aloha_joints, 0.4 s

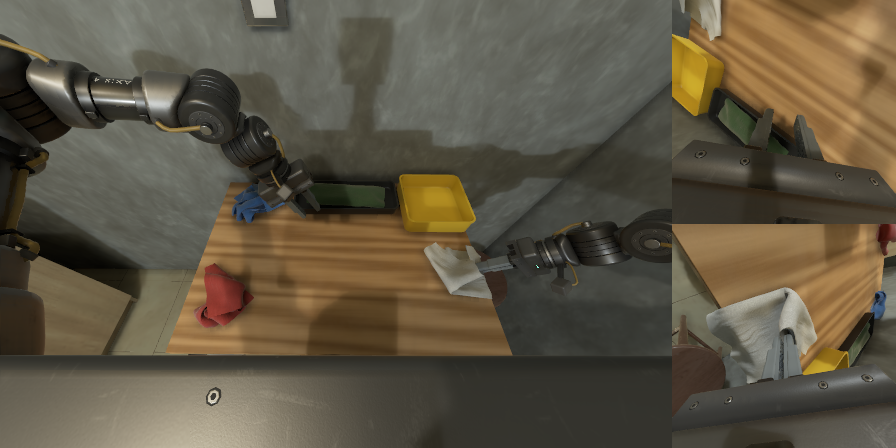R joints 85 84 -114 114 -39 23 -52, 369 -379 54, 9 67 -74, 10 73 67, 3. L joints 102 28 -106 114 -51 8 12, 476 67 160, -1 -43 -90, -24 88 -41, 30. Torso joints 717. Base. Head 0 55. Camera 122 0 602, 57 0 -82, 0 -100 0
[1.784, 0.487, -1.844, 1.986, -0.894, 0.139, 0.213, 0.27, 1.487, 1.461, -1.987, 1.988, -0.674, 0.397, -0.906, 0.02, 0.717, 0.000, 0.000, 0.000, 0.001, 0.961]

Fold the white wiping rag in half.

[1.784, 0.487, -1.844, 1.986, -0.894, 0.139, 0.214, 0.27, 1.478, 1.462, -1.991, 1.971, -0.666, 0.414, -0.921, 0.05, 0.717, 0.000, 0.000, 0.000, 0.001, 0.961]
